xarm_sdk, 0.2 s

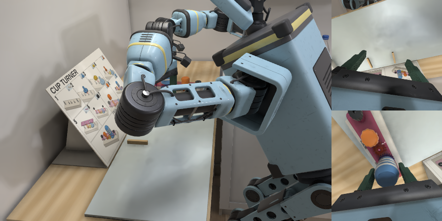R 532 -63 961, 0 1 -100, -6 100 1, 65. L 336 279 1026, 1 0 -100, 10 99 1, 110. Base. Camera -178 1049 1452, 49 -75 -45, -85 -53 -5
right.set_servo_cartesian([532.2, -62.9, 960.7, 179.7, 0.1, -176.8])
right.set_gripper_position(504)
left.set_servo_cartesian([335.7, 279.5, 1025.5, 179.7, 0.6, 174.2])
left.set_gripper_position(848)
base.move(0.0, 0.0, 0.0)

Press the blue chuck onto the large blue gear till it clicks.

right.set_servo_cartesian([532.1, -62.8, 959.9, 179.7, 0.1, -176.8])
right.set_gripper_position(539)
left.set_servo_cartesian([335.7, 279.6, 1025.3, 179.7, 0.6, 174.2])
base.move(0.1, -0.1, 0.0)
